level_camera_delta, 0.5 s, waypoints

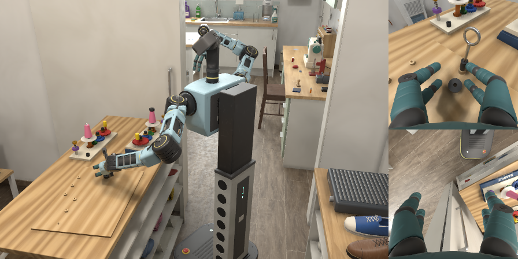R 54 582 2099, 0 100 0, -67 0 -74, 112, tips 19 -66 131, 19 66 131, -19 66 131, -19 -66 131. L -450 923 1469, -42 57 70, 86 0 51, 44, tips 19 30 131, 19 -30 131, -19 -30 131, -19 30 131. Base. Camera 979, 0 43 90, 100 1 0

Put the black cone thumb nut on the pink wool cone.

R500500500500500500500 L503518501500500500499t500500500i500500500m500500500r500500500 B500500500
